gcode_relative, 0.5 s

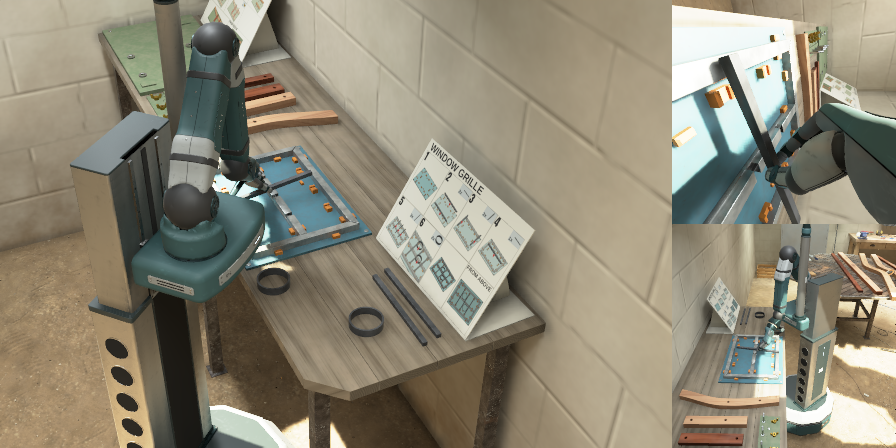R 3 447 57, 41 50 -76, -77 64 0, 0, tips 16 36 125, 16 58 126, 6 44 66. Base. Camera 953 -1321 1431, -31 74 -60, 92 39 0

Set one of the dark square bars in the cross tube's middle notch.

G91 G1 X1.9 Y1.8 Z-22.9
